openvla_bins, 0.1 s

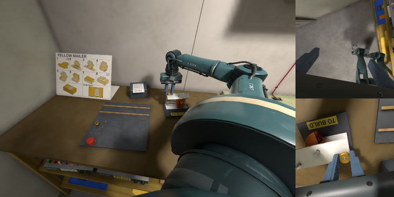R 126 -34 689, 0 80 60, -100 5 -7, 23. L -559 203 -35, 0 80 60, 67 -45 59, 110. Base. Head -48 37. Camera 500, 0 -80 -60

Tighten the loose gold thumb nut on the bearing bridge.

128 128 128 128 132 131 30 128 128 128 128 128 128 255 128 128 128 128 128
